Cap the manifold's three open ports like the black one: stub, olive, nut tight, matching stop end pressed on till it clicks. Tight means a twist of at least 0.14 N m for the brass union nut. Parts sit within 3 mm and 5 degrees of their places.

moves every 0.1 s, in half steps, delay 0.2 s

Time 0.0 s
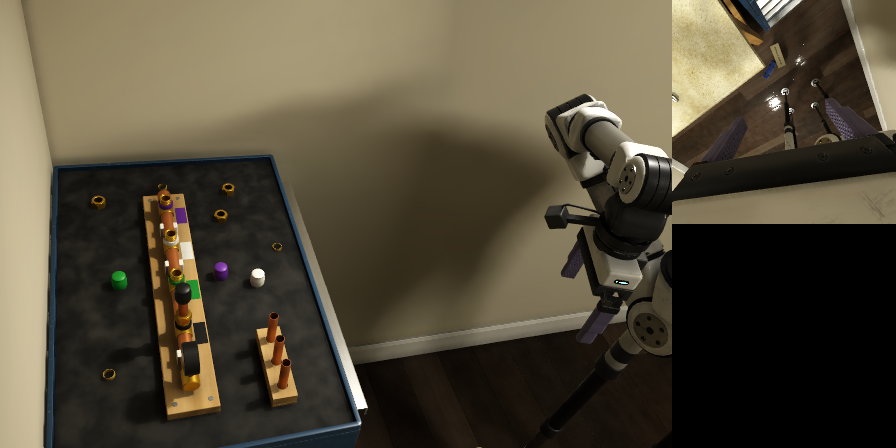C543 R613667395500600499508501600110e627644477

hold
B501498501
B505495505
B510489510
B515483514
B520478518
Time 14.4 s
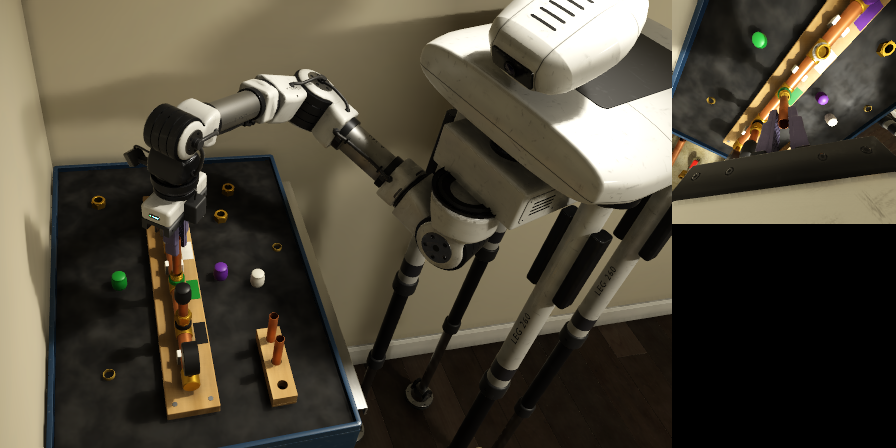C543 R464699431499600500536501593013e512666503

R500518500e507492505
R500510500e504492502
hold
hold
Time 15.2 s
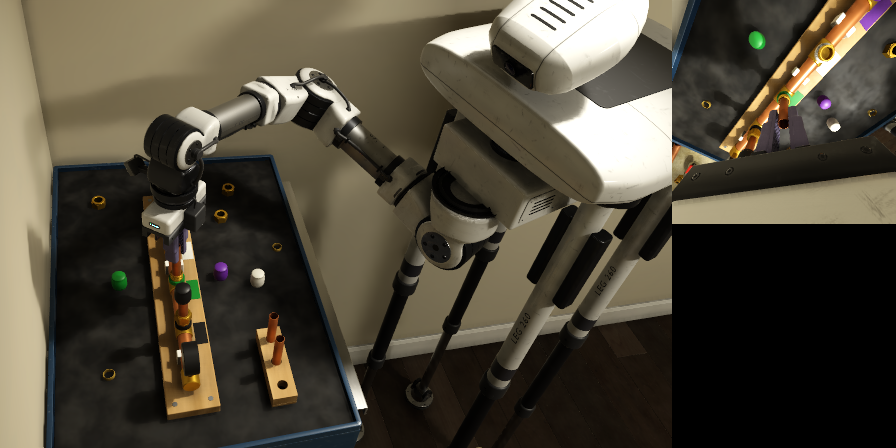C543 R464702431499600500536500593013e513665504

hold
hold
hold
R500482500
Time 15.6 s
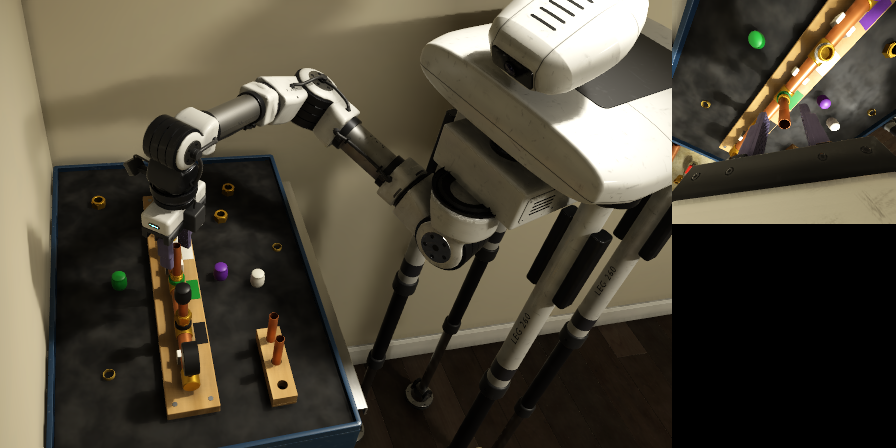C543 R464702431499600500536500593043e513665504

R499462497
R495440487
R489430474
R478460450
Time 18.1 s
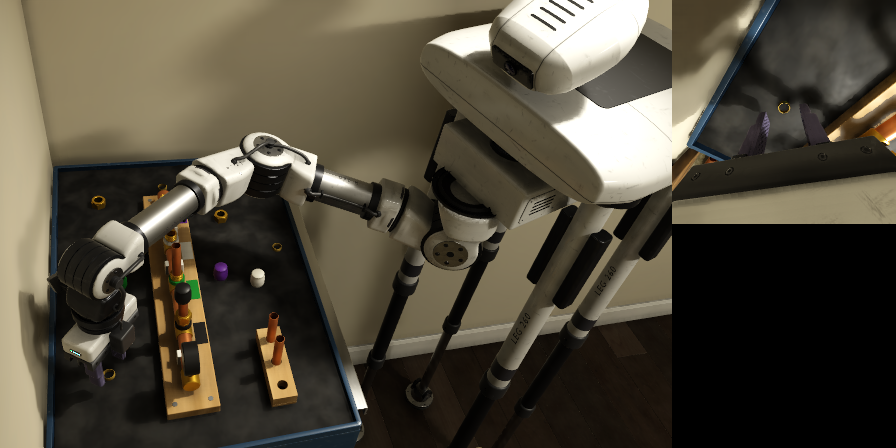C543 R445726389499600500537500593043e494677464

R500506500
hold
R500500500500500500460
R500500500500500500460
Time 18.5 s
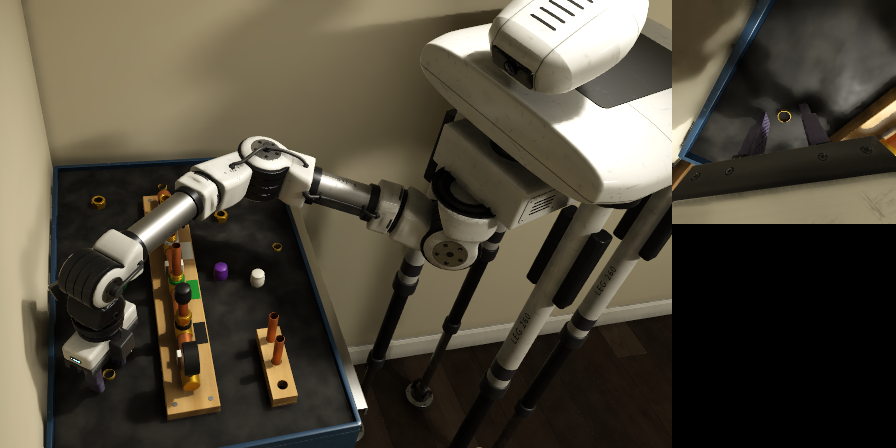C543 R445729389499600500537500593043e494678464

R500500500500500500460
hold
R500500500500500500468
hold
hold
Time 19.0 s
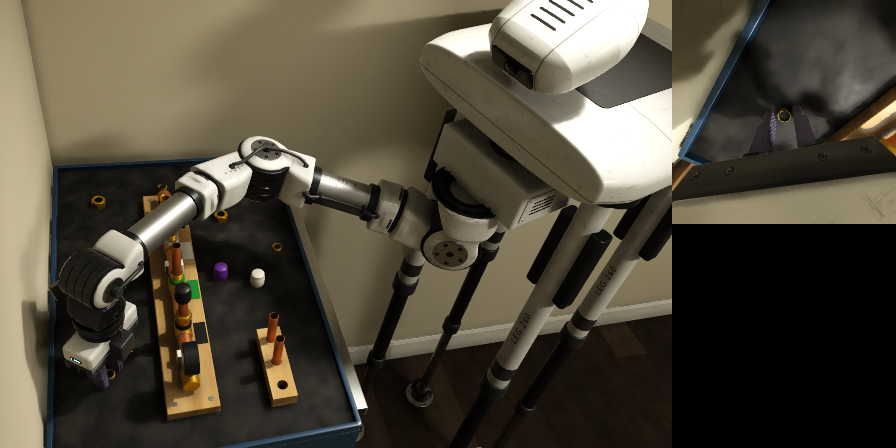C543 R445729389499600500537500593017e494678464

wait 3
R500482500
R501462503
R503440508
R505424515
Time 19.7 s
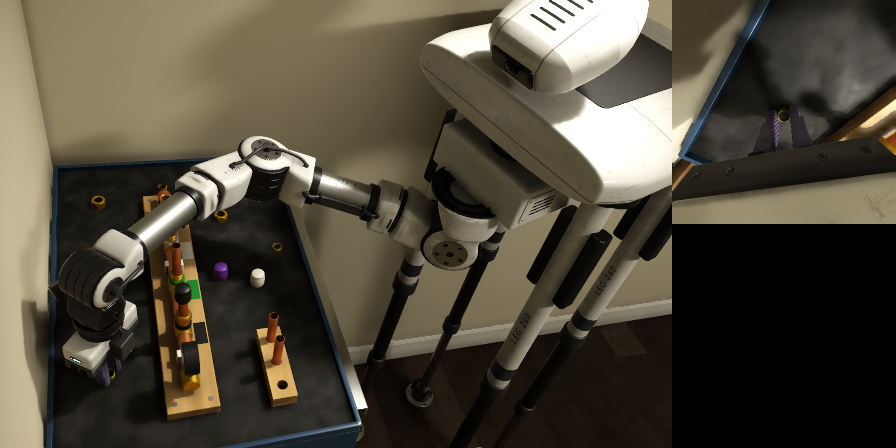C543 R445725389499600500537501593017e495676464

R511416526
R518418540
R527426555
R531436567
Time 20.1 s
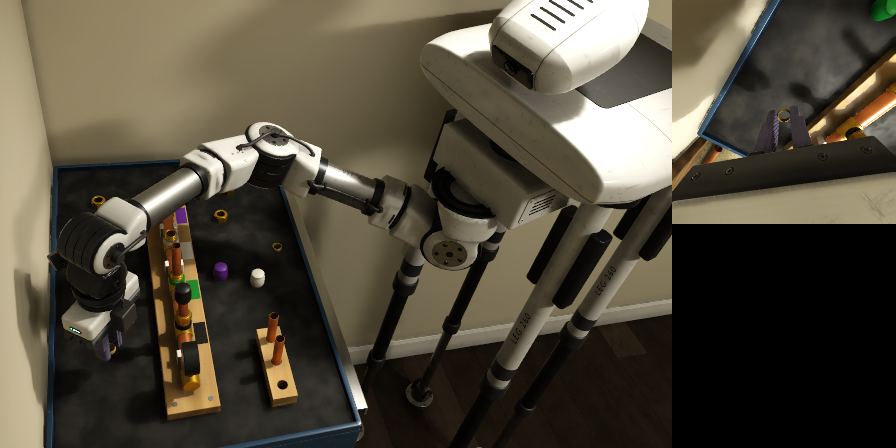C543 R447708394499600500537501593017e497668468

R534450575
R538460581499498497500
R539466583
R538468585
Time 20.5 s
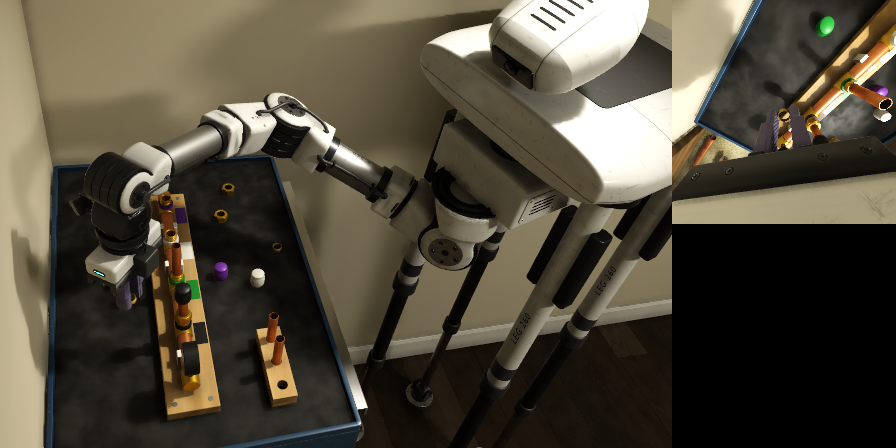C543 R453698408499600500537501593017e503662483

R536470580
R534478570
R523498549
R511516526
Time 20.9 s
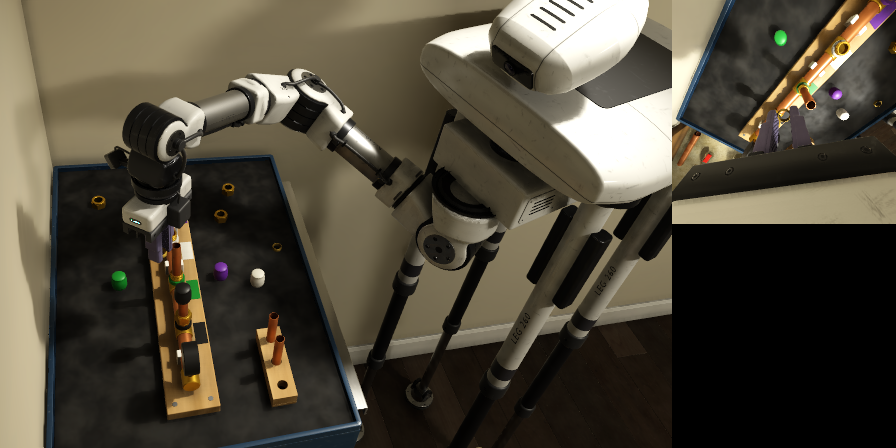C543 R461691426499600499536501593017e512660499

R502514510
R501506503
hold
hold
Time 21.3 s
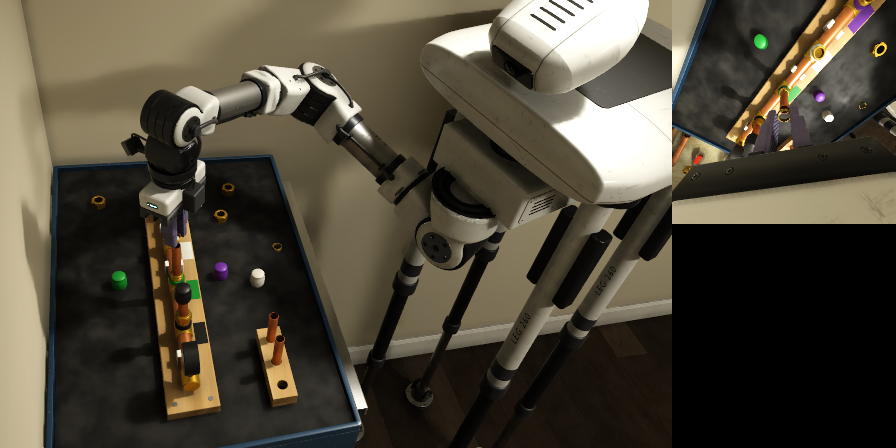C543 R464693431500600499536501593017e513661502

R500510500
R501518498
R501520498
R500518500
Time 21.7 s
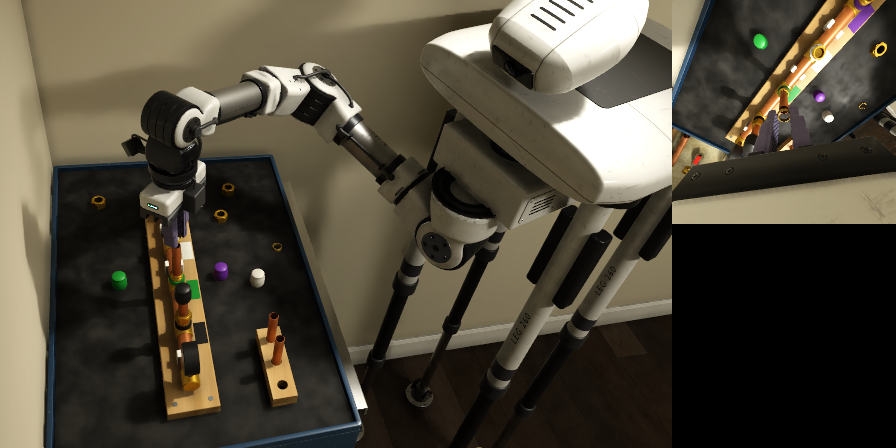C543 R464694431500600499536501593017e513662502

R500512500
hold
hold
hold
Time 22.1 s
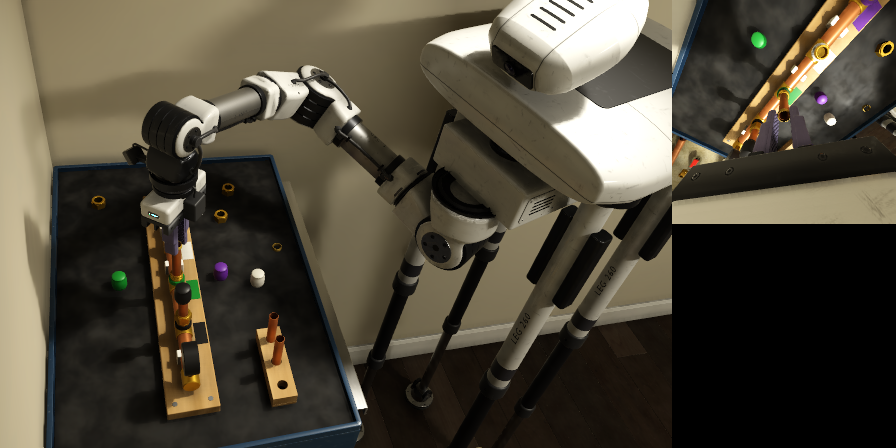C543 R464697431500600499536501593017e513664503

R500514500
R500528500
R500544500
R500550500
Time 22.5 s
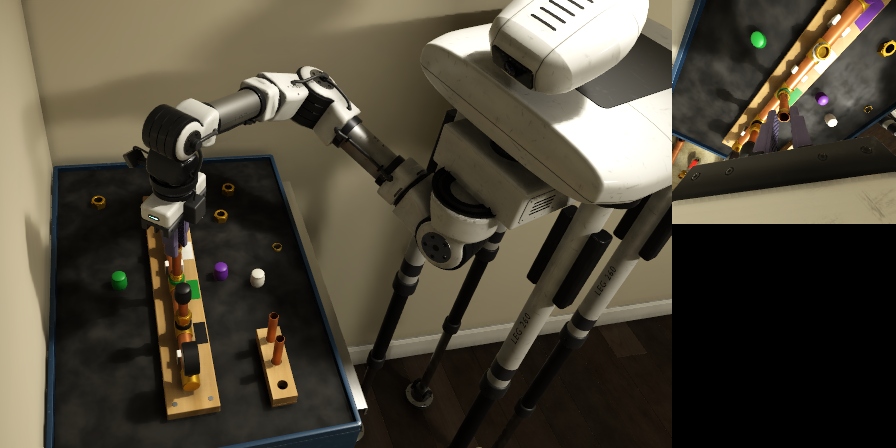C543 R464701431500600500536501593017e513665504

R498548499
R500538500
R500528500
R500520500499500502526
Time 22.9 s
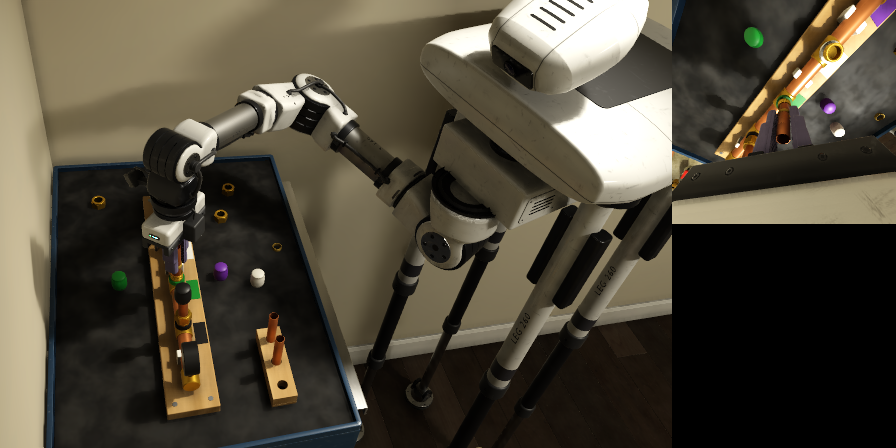C543 R464711431500600500536500593017e512670505

hold
hold
hold
hold
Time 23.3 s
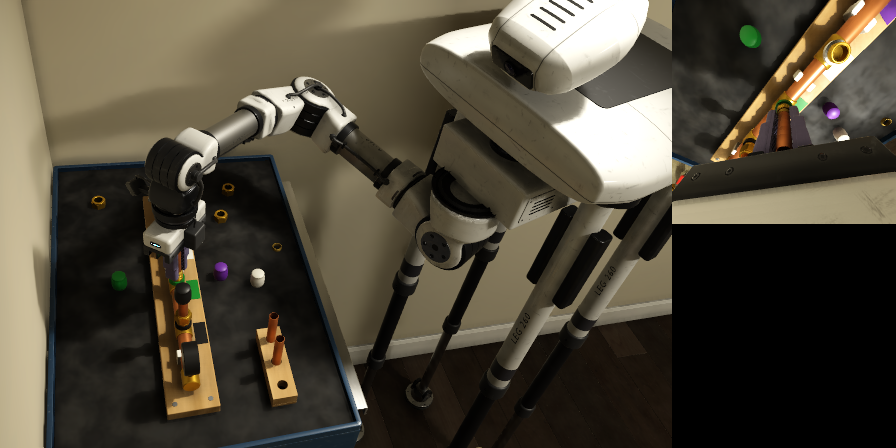C543 R464713431499600499536501593028e512671506

R500500500
hold
hold
R500482500
R500462500
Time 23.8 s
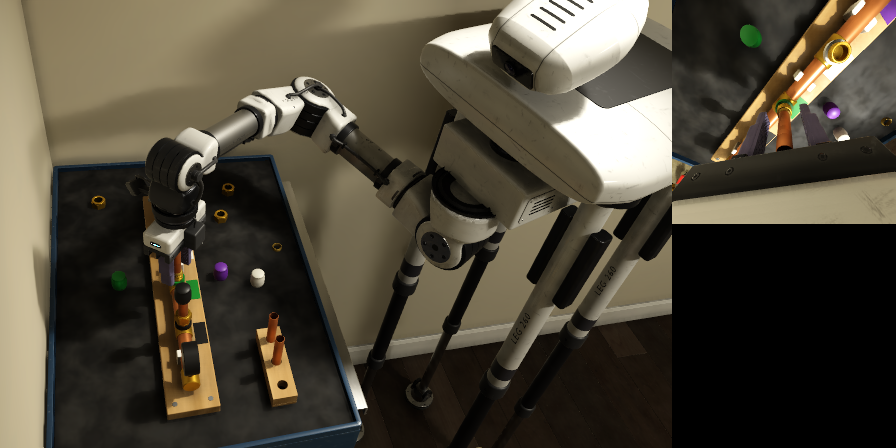C543 R464713431499600499536501593043e512671506

R499438502
R496420505
R484412517
R474420532501502498500
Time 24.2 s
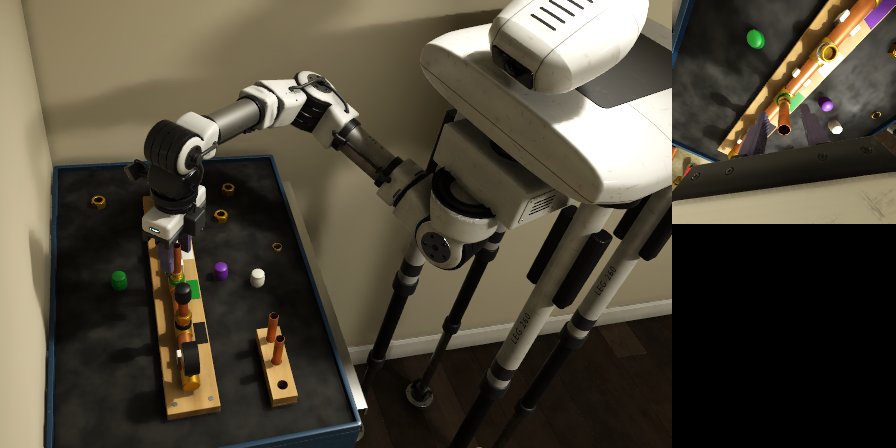C543 R463697431499600499536501593043e513665504

R457450551e509474495
R443484565
R438512572
R438530572
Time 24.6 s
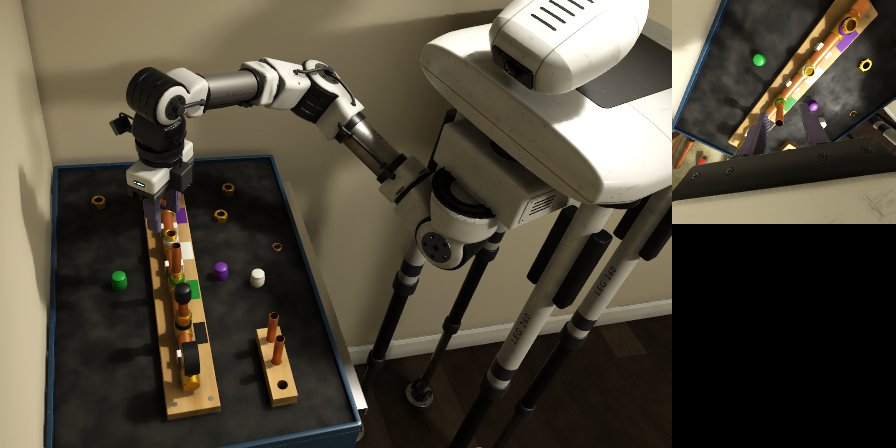C543 R454688441500600499537501593043e514660503

R438538572
R439540570
R440540571499502502500
R440538571
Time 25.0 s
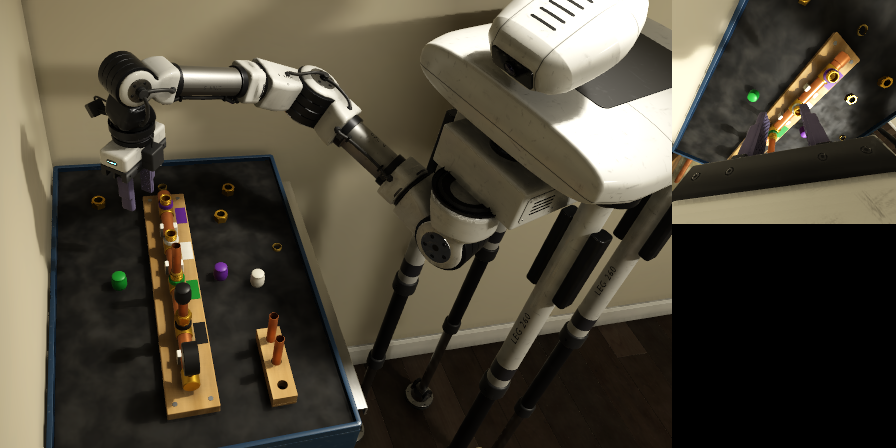C543 R441695457500600500537500593043e513665504

R439538570
R439540568
R440544566
R444550563
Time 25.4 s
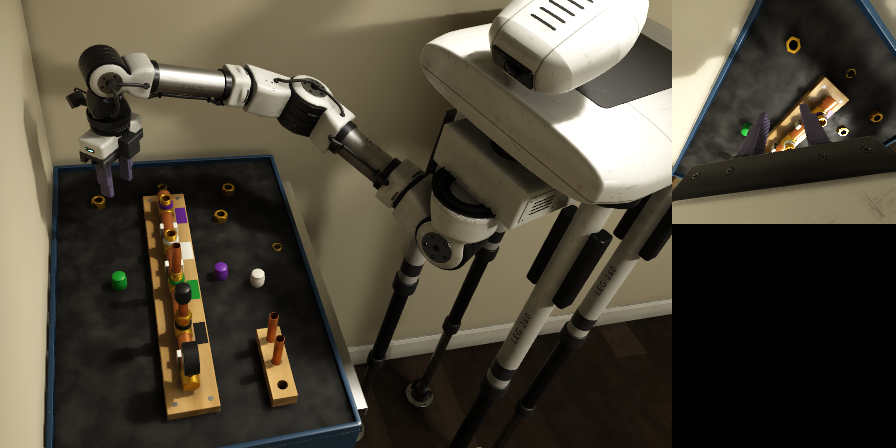C543 R427704472500600499538501593043e510670502

R453560550502502501500
R467568534
R482558518
R492542508
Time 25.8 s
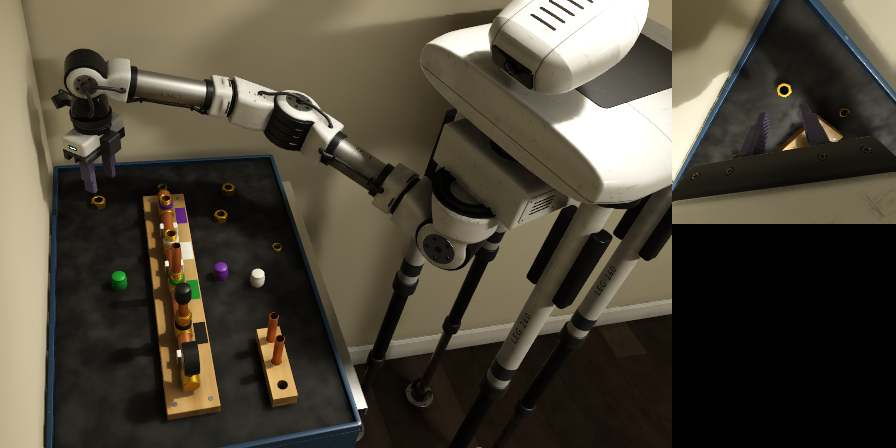C543 R417716484500600500539500592043e505676497

R497522501
R500508500
hold
hold
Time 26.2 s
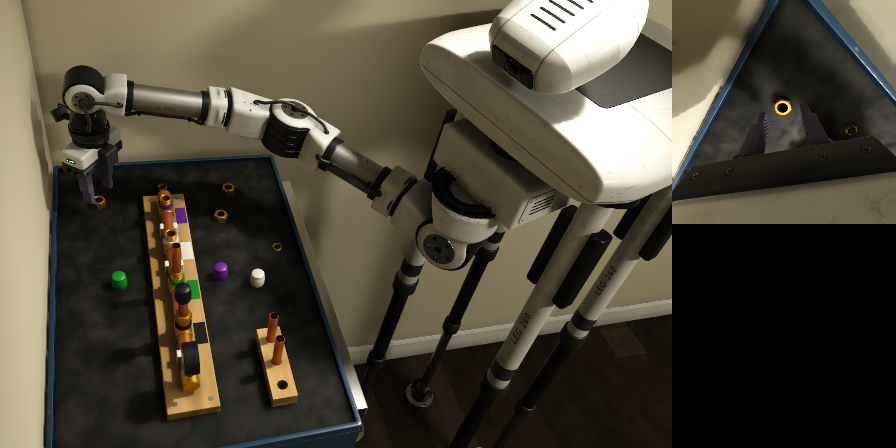C543 R416722485499600500539500592043e505679498

R496514498500502500500
R494528498
R496534498500502500500
R500528500
R500516500
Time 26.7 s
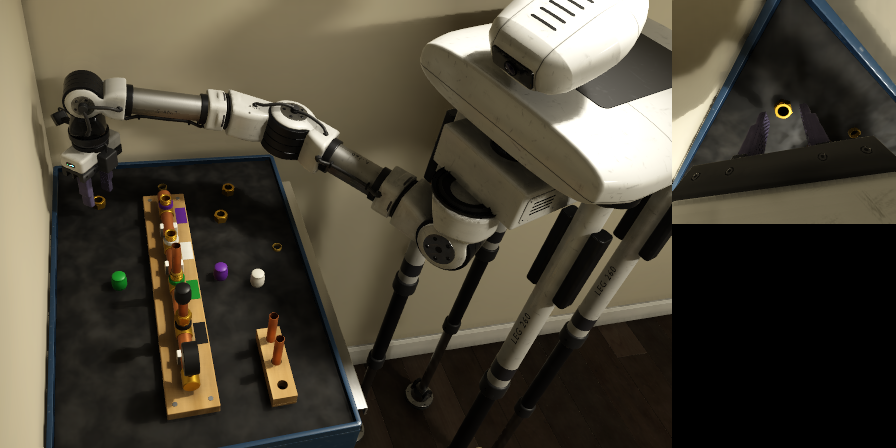C543 R416726484499600500539500592043e505681498

R501506498
hold
R500500500500500500460
R499500502500500500460
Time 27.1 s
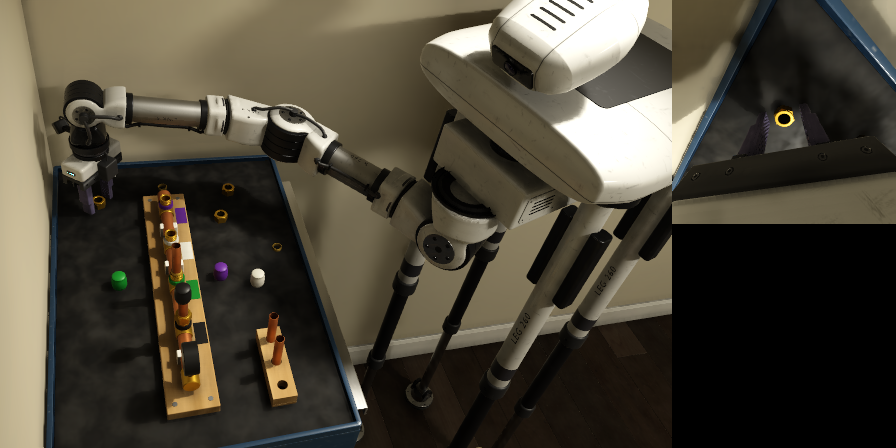C543 R416729484499600500540500592043e505682498

R500500500500500500460
hold
R500500500500500500461
hold
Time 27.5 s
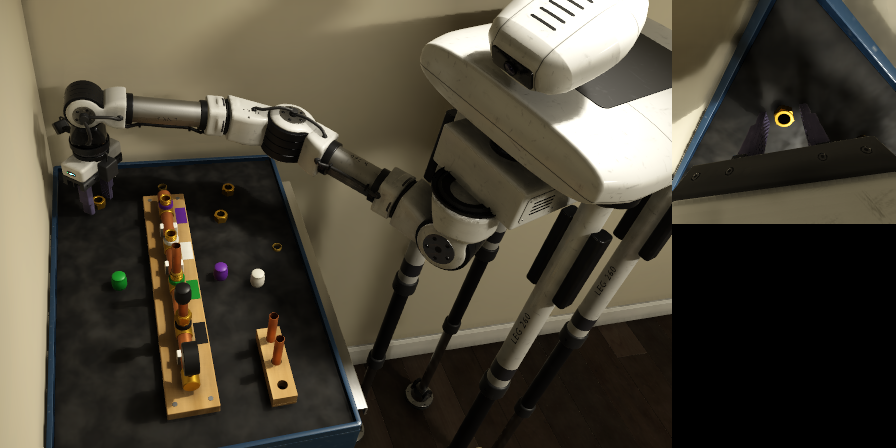C543 R416729484499600500540500592032e505682498

hold
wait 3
R501480498500494500500
R505460493500488500500
R520442478500480500500
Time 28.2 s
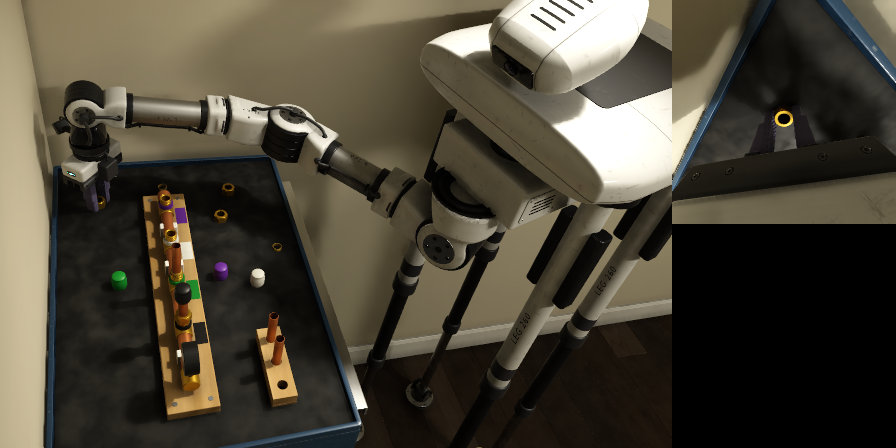C543 R416729484499600500539500592023e505682498

R536434461498472499500
R549438444498470499500
R560450434500470500500
R564456429500472500500
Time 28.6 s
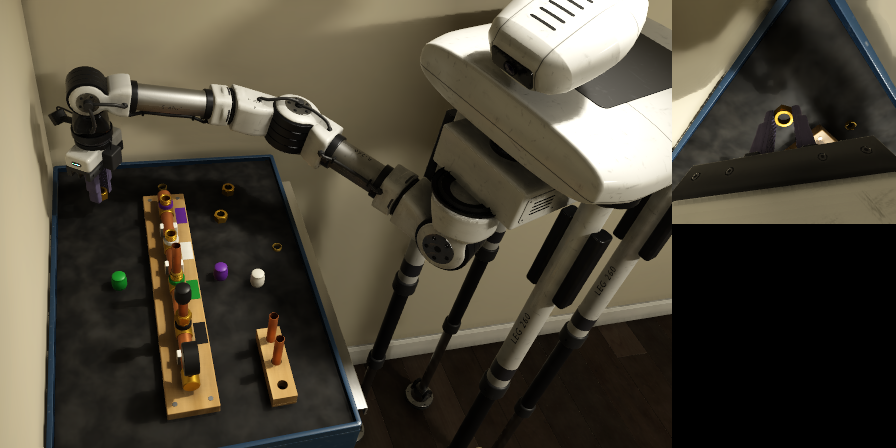C543 R423714476499600500520501598023e508675502

R564456429498472499500
R564456429499470497500e518460508
R565458427499470497500e520456504
R565458427500472500500
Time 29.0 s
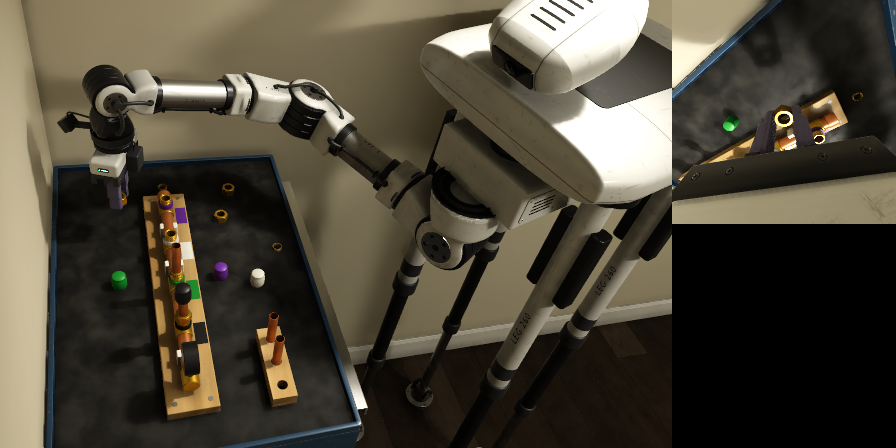C543 R435706463499600500501500600023e513669506

R563458426500472500500
R563456426499470497500
R562456428499470497500
R561458430500472500500
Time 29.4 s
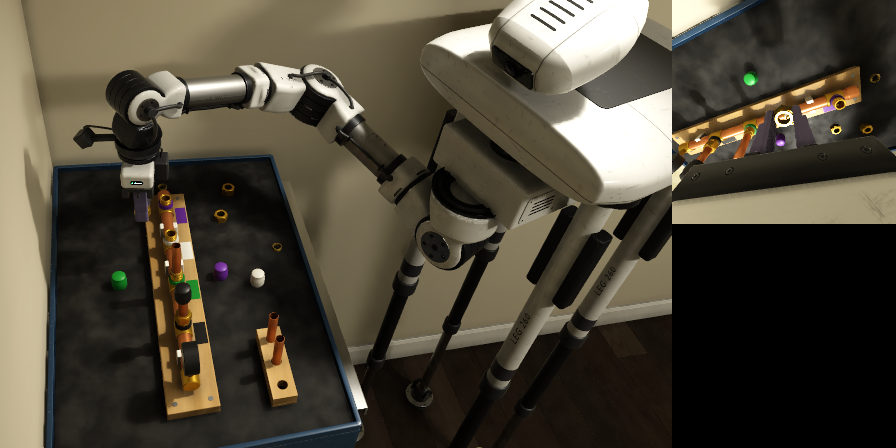C543 R449697447499600500479500598023e515663505

R556464437500474500500
R540488456498478499500
R521510474498484499500
R507514488
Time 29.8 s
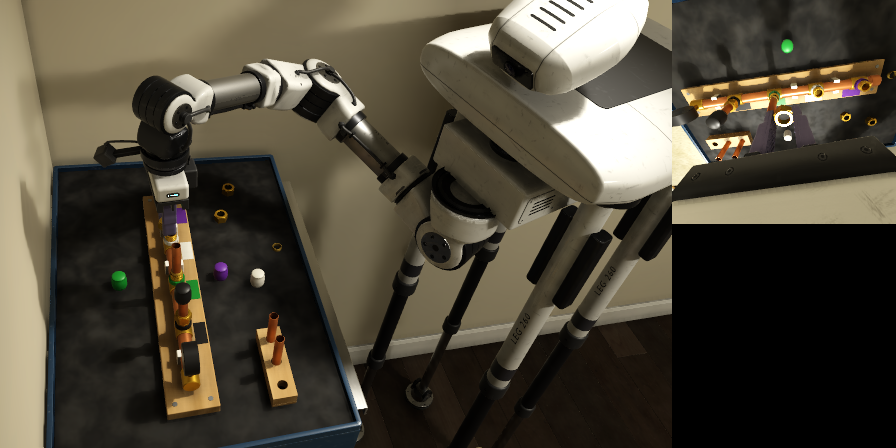C543 R463689432499600500458500591023e514659502

R502506496501496498500
hold
R500500500500500500500
R500502500
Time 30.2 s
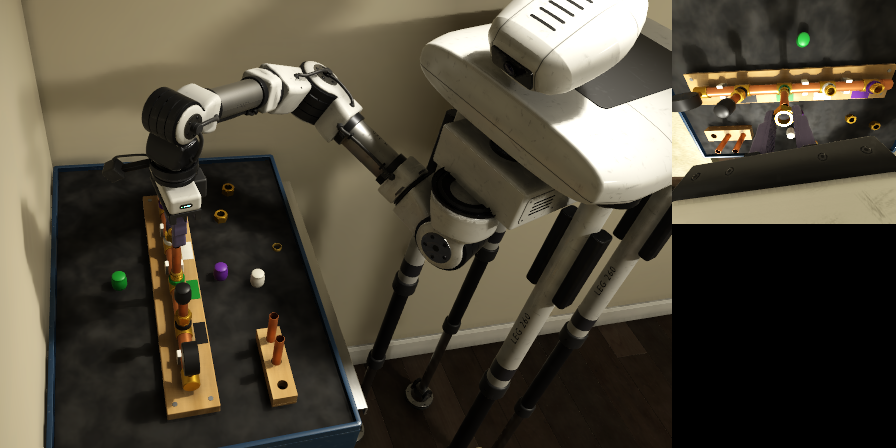C543 R464691431500600500454500589023e513661501

R499510502
R499520502
R500522500
R500520500
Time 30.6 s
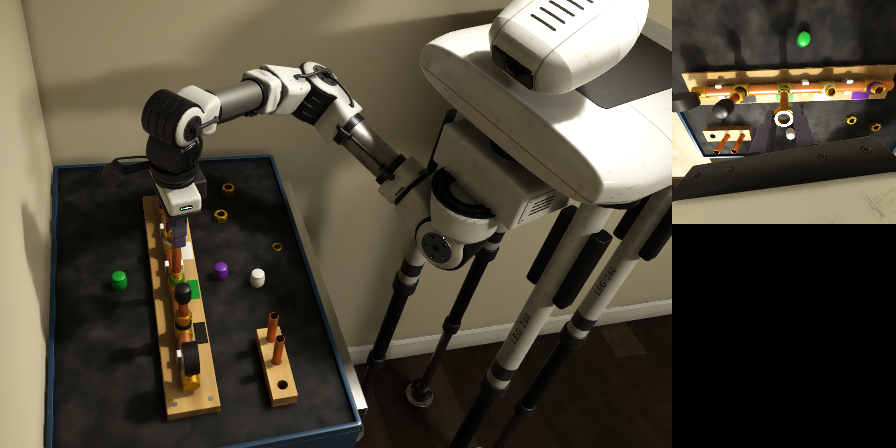C543 R464694431500600500454500589023e513662502

R500520500
R500520500
R500520500
R500516500
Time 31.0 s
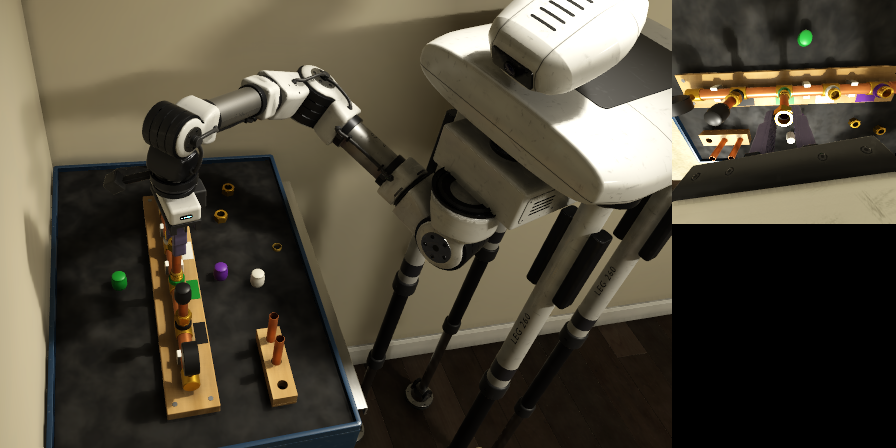C543 R464698431499600500455500589023e513664503

R500510500
hold
hold
hold
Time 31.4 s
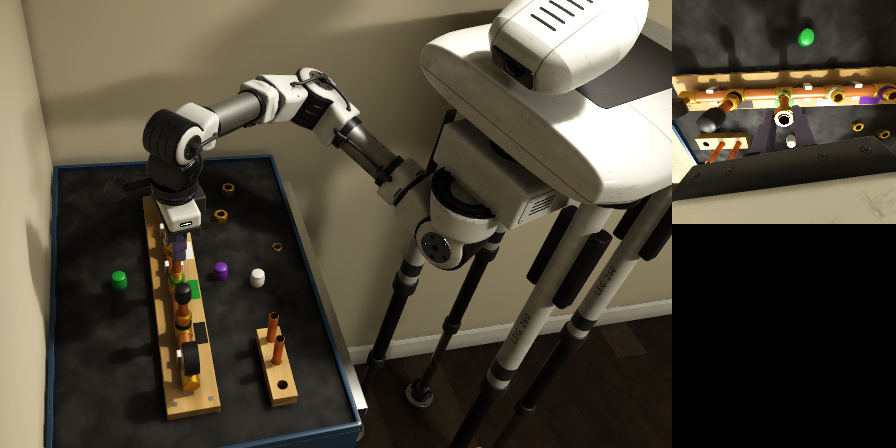C543 R464700431500600500455500589023e513665504

R500518500
R500536500e501510507
R497548501
R499548502
R500540500
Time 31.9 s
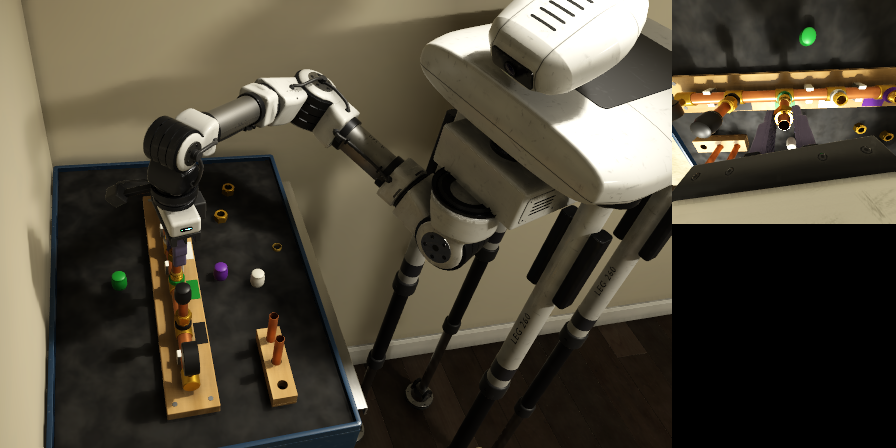C543 R464705431500600500454500589023e513667505

R500526500
hold
hold
hold
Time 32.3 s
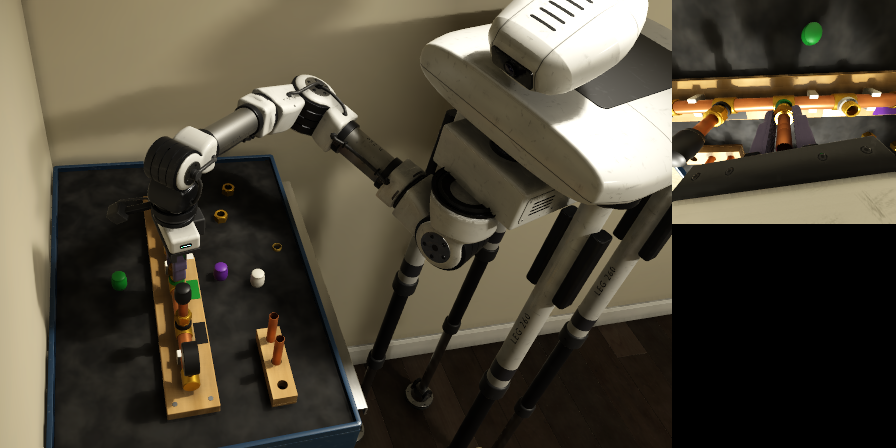C543 R464713431500600500454500589023e512670506

R500502500500516500500
R500502500500536500500
R500502500500566500500
R500502500500590500500
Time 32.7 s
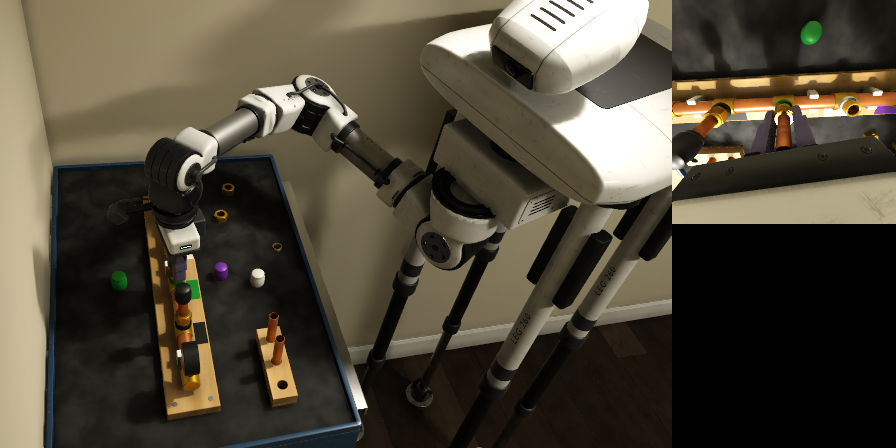C543 R464713431500600500462500593023e513669506

R500502500500602500500
R500502500500606500500
R500502500500606500500
R500502500500604500500
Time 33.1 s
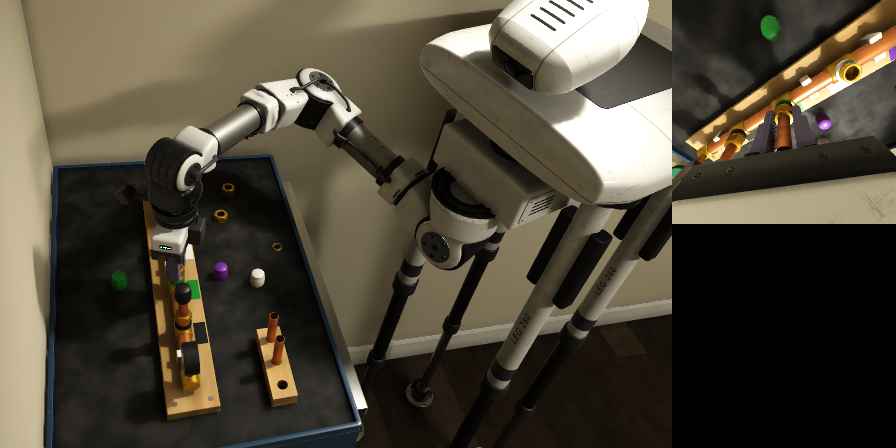C543 R464713431500600499528501596023e515664506

R500502500500604500500e503492499
R500502500500606500500
R500502500500604500500e498502499
R500502500501604498500e496506498
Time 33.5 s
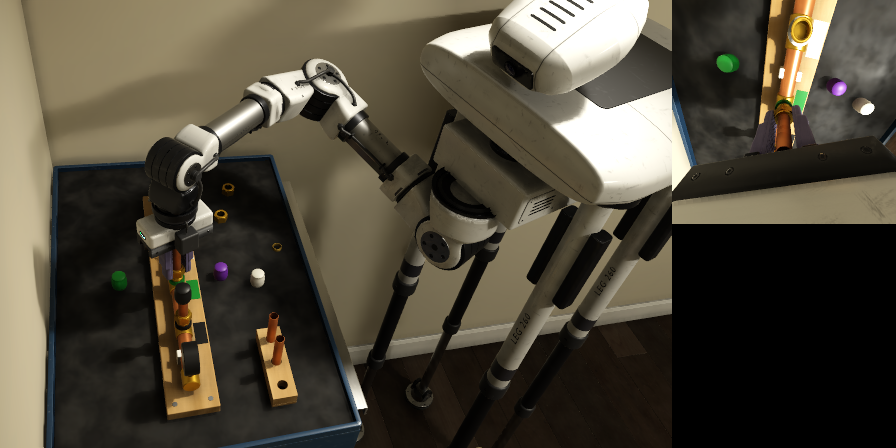C543 R464713431499600499592501539023e516661505

R500502500501604498500e499500497
R500502500501606498500e496506498
R500502500501606498500
R500502500501604498500e498500499
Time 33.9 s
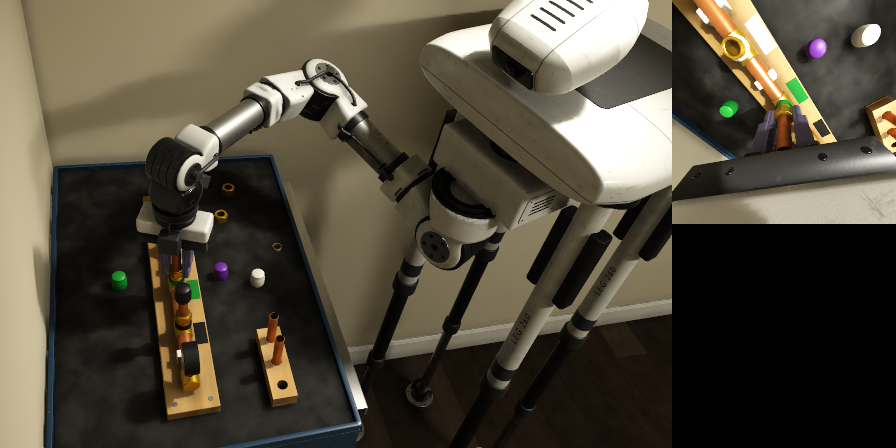C543 R464713431499600499596501472023e516662506

R500502500501604498500e497506501
R500502500501604498500
R500502500501604498500e498504499
R500502500501606498500e497506501
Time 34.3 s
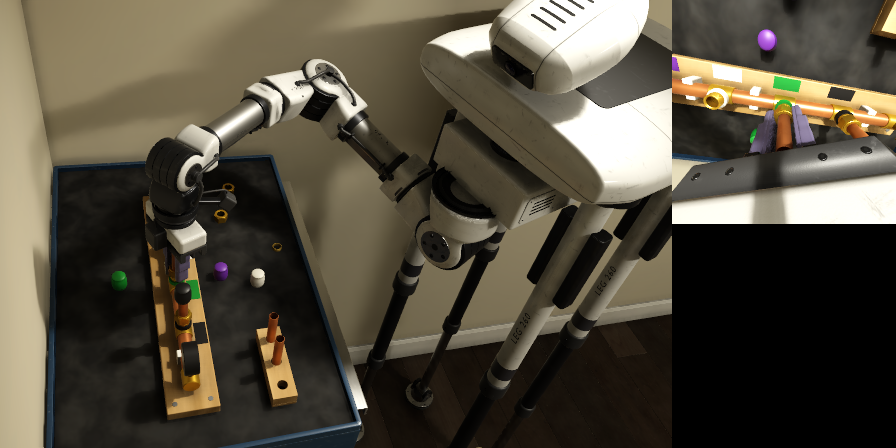C543 R464713431499600499547500412023e516660505

R500502500501606498500e497506501
R500502500501604498500e496506498
R500502500501604498500
R500502500501604498500e498504499
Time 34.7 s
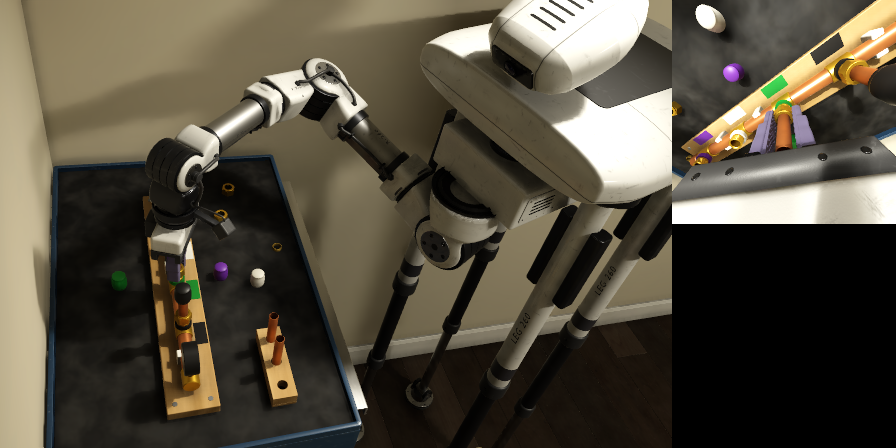C543 R464713431499600500462499408023e516662505

R500502500501604498500e497506501
R500502500500606500500e502496501
R500502500500606500500e499502502
R500502500501598498515
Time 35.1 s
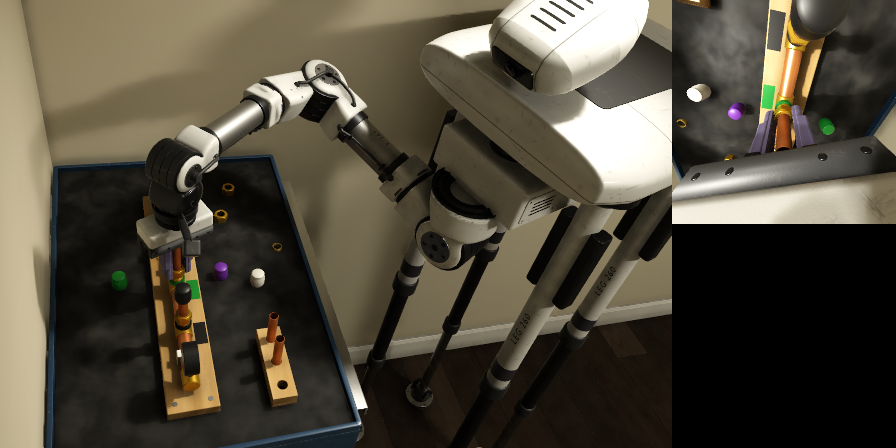C543 R464713431499600500412499453023e516661505

R500502500500560500511
R500502500500522500500
hold
hold
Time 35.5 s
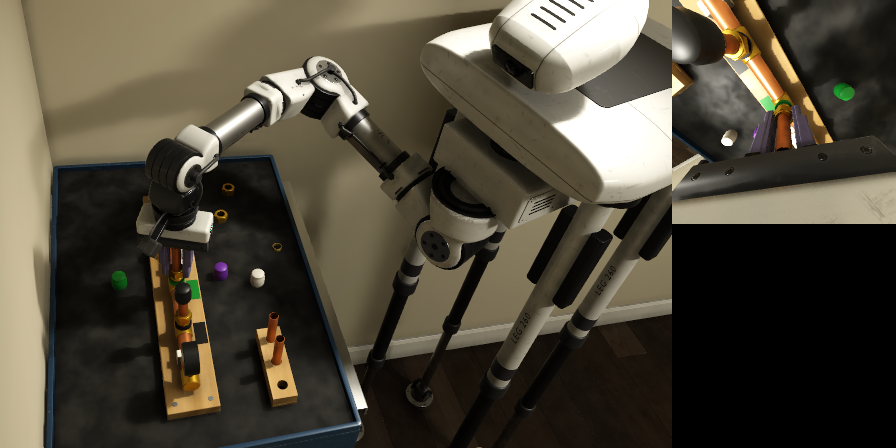C543 R464713431499600500400499508023e516659505

hold
R500498500500492500500
R500498500500454500500
R500500500498414499500e488534504
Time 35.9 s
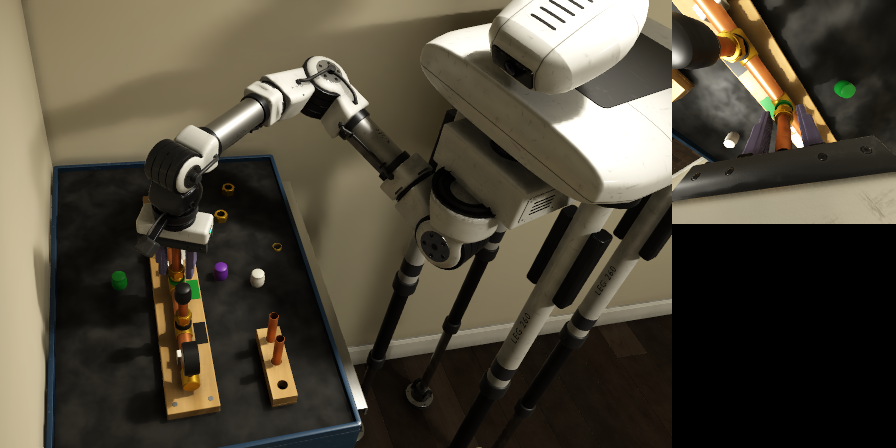C543 R464713431499600500400499508034e516660505

R500500500498396499500
R500500500500394500500
R500500500500394500500
R500500500499394502500
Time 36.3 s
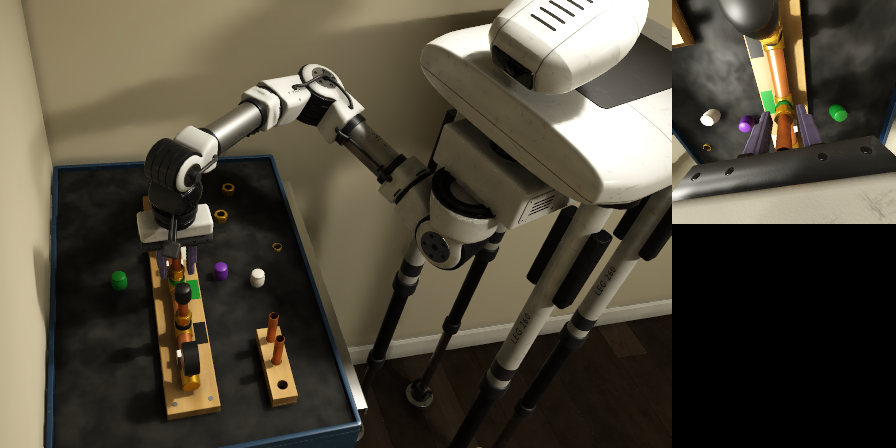C543 R464713431500600499420499440034e514666506

R500502500499394502500
R500500500500392500500
R500500500500392500500e499498497
R500500500500394500500
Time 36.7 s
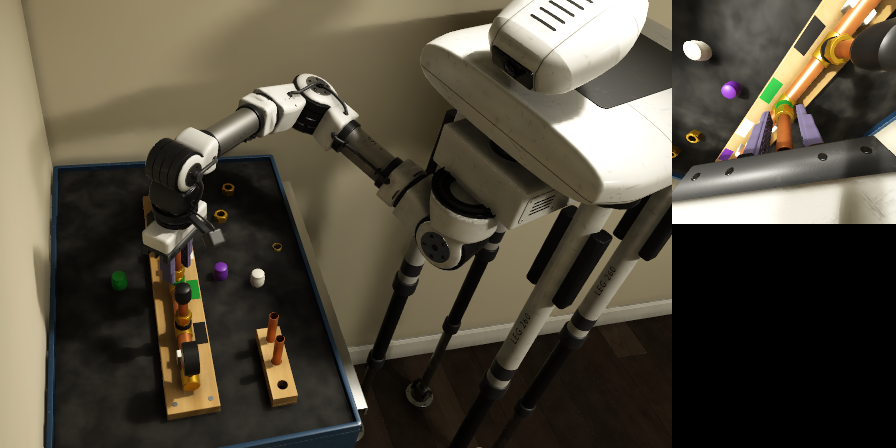C543 R464713431499600499478499402034e512672506

R500500500500394500500
R500502500500392500500e502496501
R500502500500392500500
R500498500500394500500e499506502
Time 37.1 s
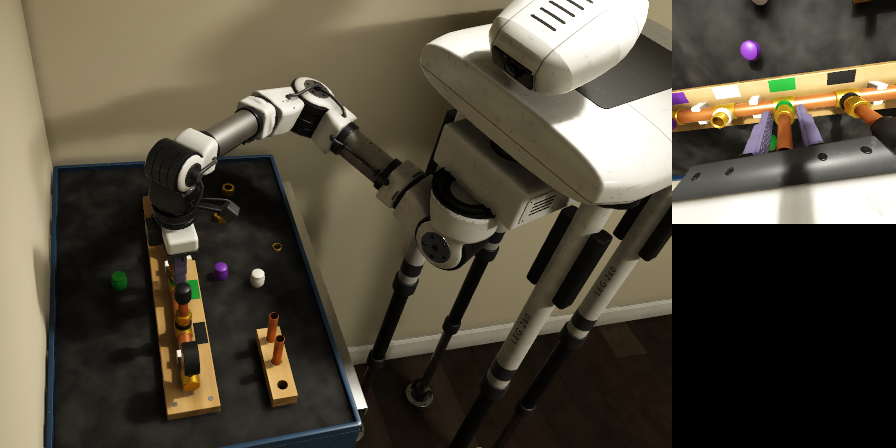C543 R464713431500600499555500417034e512671506

R498500499498394499500e504492502
R498500499498394499500
R502500501500394500500
R503500499500392500500e503498503
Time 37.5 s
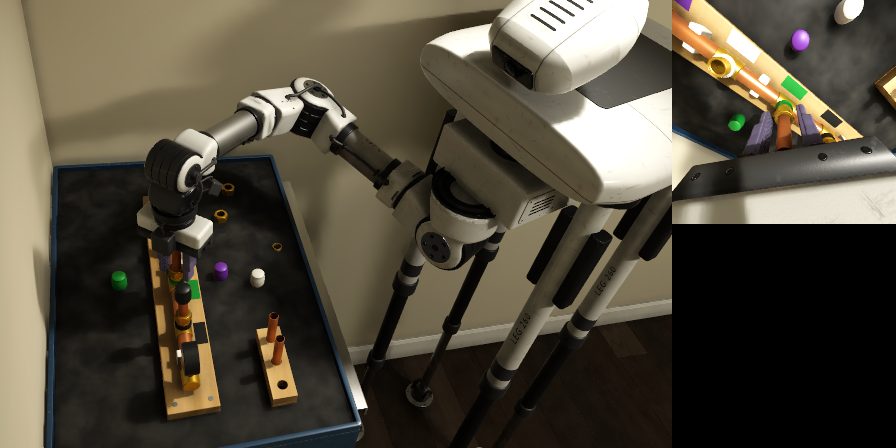C543 R464713431500600499598500482034e512671506

R500500500500392500500e504484500
R500498500499394502500
R500500500498394499500e500502500
R498502499500394500500e501494498
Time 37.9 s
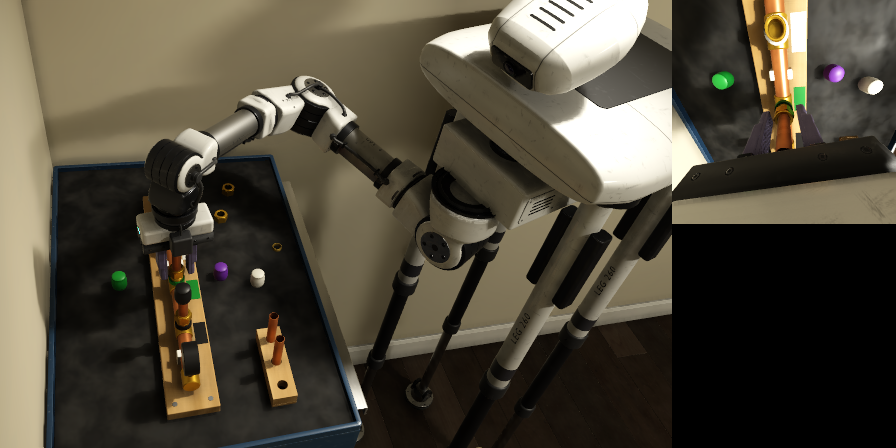C543 R464713431499600500581501559034e512671506

R500500500500394500500
R500500500500392500500e497508501
R500500500500392500500e504492502
R500500500500400500500
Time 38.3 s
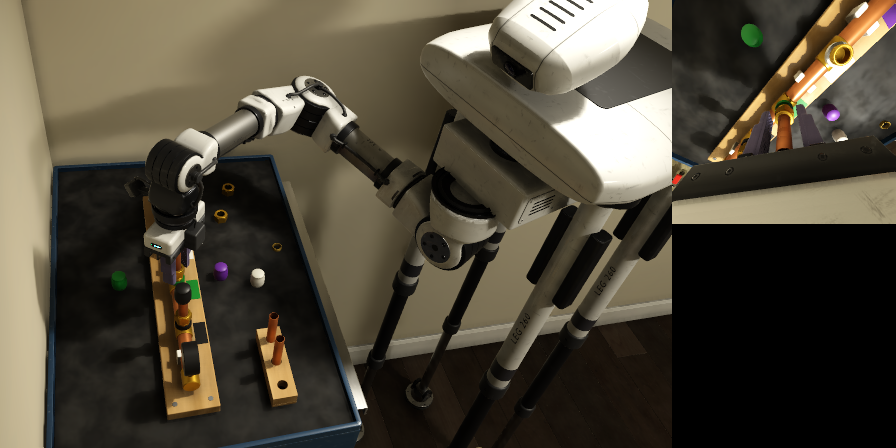C543 R464713431499600499504501600034e512672506

R500500500500438500500
hold
hold
R500500500500500500466
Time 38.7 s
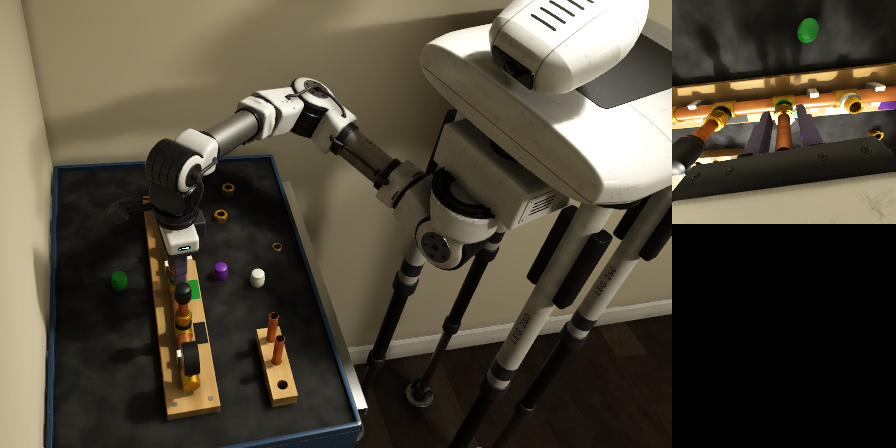C543 R464713431499600499457500590034e512672506

hold
hold
hold
hold
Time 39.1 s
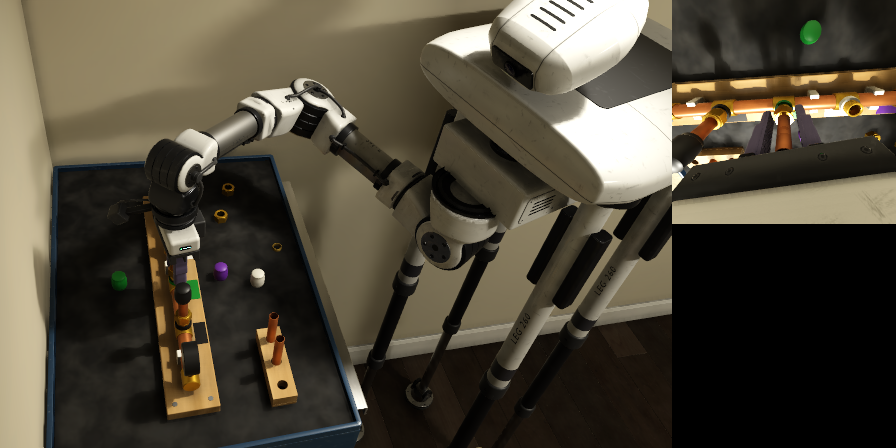C543 R464713431499600499457500590024e512672506

hold
R500500500500546500500
R500500500500590500500e509472499
R500500500500606500500
R500500500500608500500
